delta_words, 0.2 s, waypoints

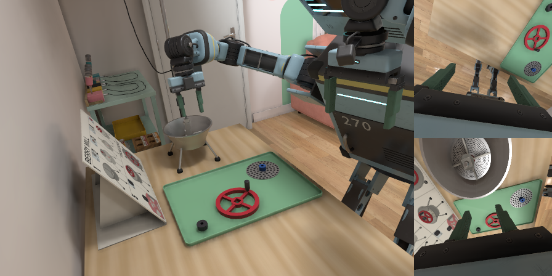R -99 360 940, 6 98 -19, 95 0 31, 51. L 260 256 541, 0 100 0, -56 0 83, 110. Base. Camera 1442, -6 45 89, 99 14 0

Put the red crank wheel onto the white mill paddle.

R right 21 down 15 near 44 tipaway 2 cw 2 L right 0 B500500500
